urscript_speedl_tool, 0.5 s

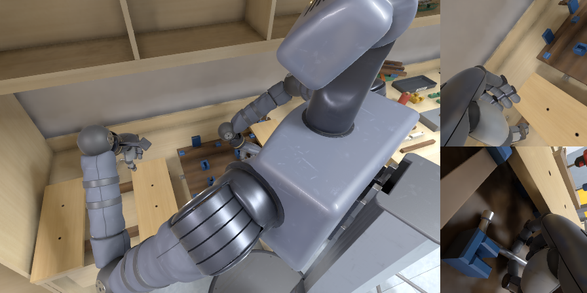R 146 853 702, 11 94 -32, 94 0 33, 3, tips 17 34 106, 19 59 108, 6 45 63, -10 43 56, -22 42 51. L -258 593 501, 0 100 0, -4 0 -100, 31, tips 15 -24 125, 21 -70 125, 4 -70 125, -12 -70 122, -27 -72 109. Base. Camera 1624, 0 72 69, 100 -1 0

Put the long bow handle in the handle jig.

speedl(in_tool([0.001, -0.003, 0.006, -0.05, -0.01, -0.18]), a=5) # right
rq_move(255) # right
set_thumb([0.000, 0.008, 0.002]) # right
set_index([-0.001, -0.012, -0.003]) # right
set_middle([0.000, -0.004, 0.022]) # right
set_ring([0.000, -0.007, 0.020]) # right
set_little([0.001, -0.006, 0.018]) # right
speedl(in_tool([0.000, 0.000, 0.000, 0.00, 0.00, 0.00]), a=5) # left
rq_move(174) # left
set_thumb([0.000, 0.000, 0.000]) # left
set_index([0.000, 0.000, 0.000]) # left
set_middle([0.000, 0.000, 0.000]) # left
set_ring([0.000, 0.000, 0.000]) # left
set_little([0.000, 0.000, 0.000]) # left
set_base([0.000, 0.000, 0.000])
